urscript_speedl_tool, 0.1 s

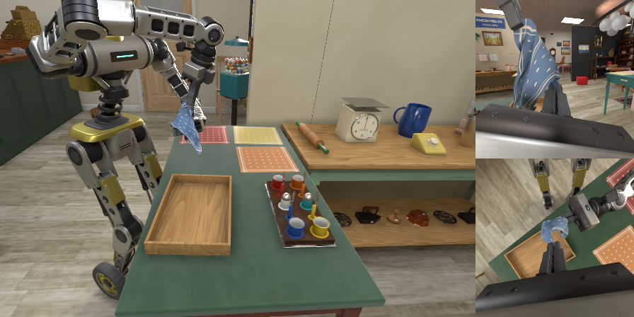R -136 220 796, -30 95 12, 34 -1 94, 2. L -189 337 819, -19 -17 -97, -95 26 15, 2. Base. Camera 543, 2 46 89, 100 -4 0

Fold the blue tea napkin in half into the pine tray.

speedl(in_tool([0.009, -0.001, -0.001, -0.10, 0.02, 0.20]), a=5) # right
rq_move(255) # right
speedl(in_tool([-0.004, -0.007, -0.022, 0.00, 0.00, 0.00]), a=5) # left
rq_move(255) # left
set_base([0.000, 0.000, 0.00])
